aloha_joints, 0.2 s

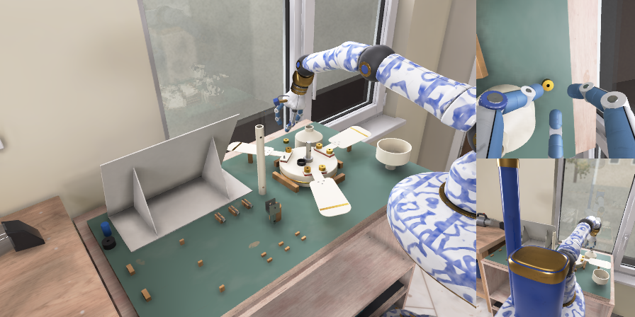R joints 5 71 -8 40 22 57 17, 765 -50 105, 26 15 -95, 81 -57 13, 36, tips 0 -27 146, 22 13 146, -23 13 146. Torso joints 570. Base. Camera -175 802 733, 72 -47 -52, -58 -81 -8
[0.086, 1.242, -0.147, 0.695, 0.382, 0.989, 0.305, 0.26, 0.000, -0.027, 0.146, 0.022, 0.013, 0.146, -0.023, 0.013, 0.146, 0.570, 0.000, 0.000, 0.000]

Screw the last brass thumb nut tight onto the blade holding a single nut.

[0.098, 1.298, -0.119, 0.634, 0.383, 0.970, 0.231, 0.26, 0.000, -0.027, 0.146, 0.022, 0.013, 0.146, -0.022, 0.012, 0.146, 0.570, 0.000, 0.000, 0.000]
